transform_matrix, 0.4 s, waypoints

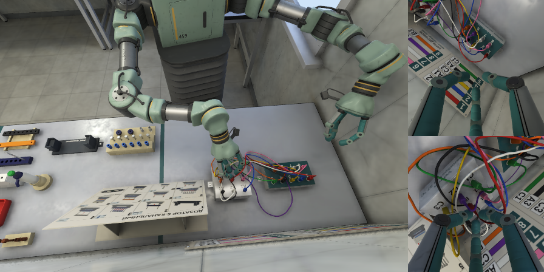R 671 -9 131, 56 16 -81, 80 16 58, 13, tips 0 -15 147, 12 7 146, -13 7 147. L 682 333 239, 49 -37 -79, -62 49 -61, 28, tips 0 22 146, 19 -11 146, -20 -11 146. Base. Camera 819 -153 777, -44 12 -89, 28 96 0
right matrix: -0.222 0.798 0.561 0.671 0.974 0.161 0.157 -0.009 0.035 0.581 -0.813 0.131; gripper: 0.013; thumb: 0.000 -0.015 0.147; index: 0.012 0.007 0.146; middle: -0.013 0.007 0.147
left matrix: -0.613 -0.619 0.490 0.682 -0.790 0.488 -0.371 0.333 -0.010 -0.615 -0.789 0.239; gripper: 0.028; thumb: 0.000 0.022 0.146; index: 0.019 -0.011 0.146; middle: -0.020 -0.011 0.146
base: 0.000 0.000 0.000

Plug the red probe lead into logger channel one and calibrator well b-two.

right matrix: -0.014 0.911 0.412 0.664 0.984 -0.060 0.166 0.007 0.176 0.408 -0.896 0.154; gripper: 0.029; thumb: 0.000 -0.024 0.147; index: 0.021 0.012 0.146; middle: -0.020 0.012 0.146
left matrix: -0.613 -0.620 0.490 0.683 -0.790 0.488 -0.371 0.333 -0.009 -0.615 -0.789 0.238; gripper: 0.030
base: 0.000 0.000 -0.001
